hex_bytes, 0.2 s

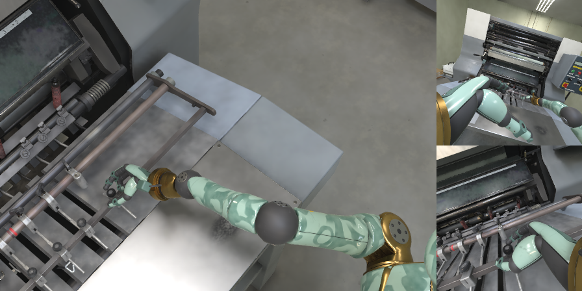R -205 1118 471, -75 53 -38, -31 23 92, 20, tips 13 16 104, 13 61 105, 5 37 61. L 45 830 53, 16 46 87, 98 5 -21, 81, tips 13 10 103, 18 -89 104, 3 -89 105. Camera 2176, 2 88 47, 100 -2 0

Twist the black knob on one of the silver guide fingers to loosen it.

80E7F98265C77F18EDC8D8008008008008008008008008007F58037EB8028007FF000800800800800800800800800800
